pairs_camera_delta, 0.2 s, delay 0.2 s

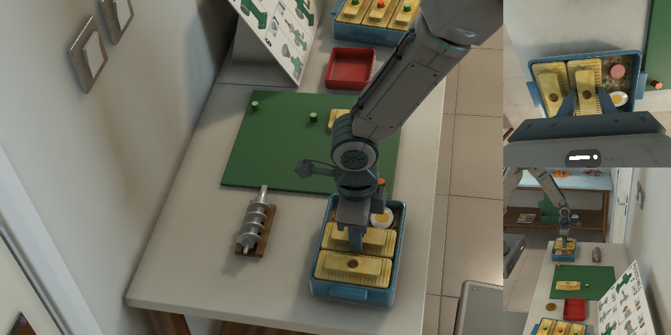R 184 114 1223, 13 68 72, 26 -73 64, 41. Base. Camera 1047, -13 -68 -72

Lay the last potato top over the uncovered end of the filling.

position x=-1 y=-53 z=-4 | base forward=+0 left=+0 turn_left=+0.0
